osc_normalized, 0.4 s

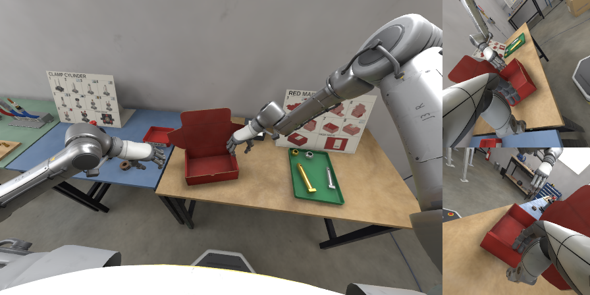R 588 -30 96, 0 0 -100, -26 97 1, 43, tips 14 20 134, 25 79 134, 6 79 134, -11 82 131. L 435 320 153, 17 6 -98, -34 94 0, 45, tips 14 -20 134, 25 -81 135, 7 -82 135, -12 -82 131. Base. Head 6 50. Camera 129 11 671, 64 7 -77, 11 -99 0

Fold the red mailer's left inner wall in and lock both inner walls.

[0.004, -0.001, -0.033, 0.000, 0.000, 0.000, 0.11, 0.000, 0.000, 0.000, 0.001, 0.009, 0.005, 0.006, 0.008, 0.003, 0.000, 0.000, 0.000, 0.002, -0.001, 0.000, 0.000, 0.000, 0.000, 0.13, 0.000, 0.000, 0.000, 0.000, 0.000, 0.000, 0.000, 0.000, 0.000, 0.000, 0.000, 0.000, 0.000, 0.001, 0.001, 0.000, 0.000]
